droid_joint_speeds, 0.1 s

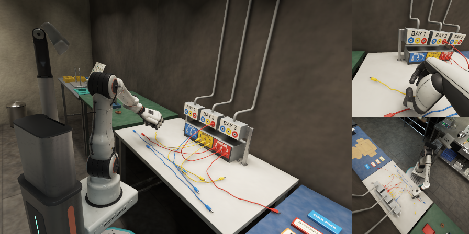R joints -26 -1 122 -73 47 118, 621 142 103, 40 23 -88, 60 -80 6, 5, tips 25 48 155, 25 86 157, 9 62 105, -14 57 94, -31 55 85. Torso joints 372. Base. Camera -457 -654 686, 81 47 -35, 52 -85 9

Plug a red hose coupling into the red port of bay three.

[-0.22, 0.15, 0.02, 0.04, -0.43, 0.06, 0.97, 0.000, 0.000, 0.000, 0.000, 0.000, 0.000, 0.000, 0.000, 0.000, 0.000, 0.000, 0.000, 0.000, 0.000, 0.000, 0.000, 0.000, 0.000, 0.00]
